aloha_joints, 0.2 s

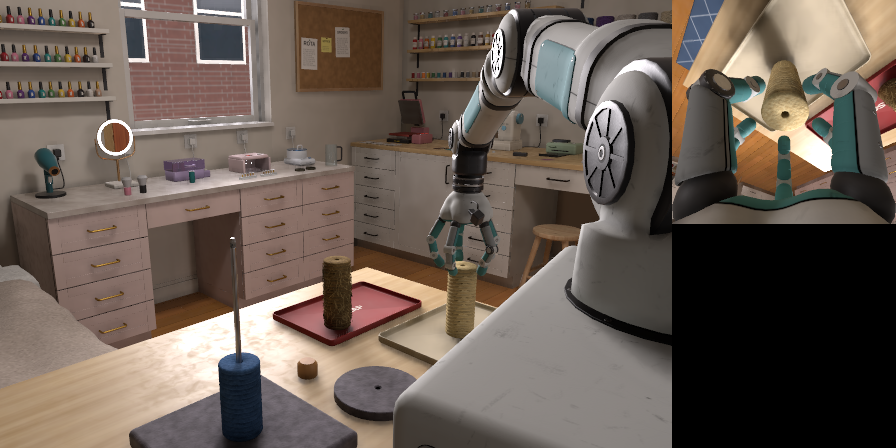R joints 55 72 45 0 64 -36, 464 -578 160, 0 0 -100, 94 -33 0, 76, tips 0 -46 147, 44 -14 147, 27 37 147, -27 37 146, -44 -14 146. Torso joints 803. Camera 22 453 519, 58 -78 -25, -80 -60 -1
[0.965, 1.258, 0.777, 0.007, 1.122, -0.635, 0.48, 0.000, -0.046, 0.147, 0.044, -0.014, 0.147, 0.027, 0.037, 0.147, -0.027, 0.037, 0.146, -0.044, -0.014, 0.146, 0.803]

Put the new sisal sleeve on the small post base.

[0.965, 1.309, 0.754, 0.007, 1.091, -0.635, 0.42, 0.000, -0.041, 0.147, 0.039, -0.012, 0.147, 0.024, 0.033, 0.147, -0.024, 0.033, 0.146, -0.039, -0.013, 0.146, 0.803]
